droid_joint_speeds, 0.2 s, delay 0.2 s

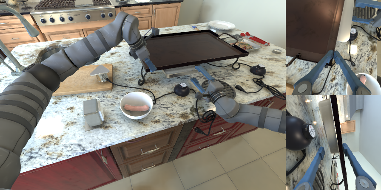R joints 76 57 -106 107 -37 -46 -127, 685 -210 93, 93 37 0, 0 -2 100, 66. L joints 80 25 -66 83 -130 94 -40, 659 27 132, 28 -41 -87, -90 -42 -9, 2. Camera 99 11 513, 69 8 -72, 12 -99 0

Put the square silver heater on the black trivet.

[0.00, -0.14, 0.03, -0.20, -0.03, 0.08, 0.03, 0.45, 0.00, 0.00, 0.00, 0.00, 0.00, 0.00, 0.00, 1.00]
